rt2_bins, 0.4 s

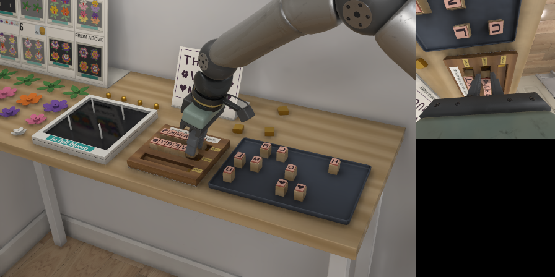R 701 -130 48, 29 0 -96, 1 100 0, 21. Base. Camera 204 720 705, 40 -74 -55, -89 -45 -4

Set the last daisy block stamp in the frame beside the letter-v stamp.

0 129 128 120 128 128 128 255 128 128 128
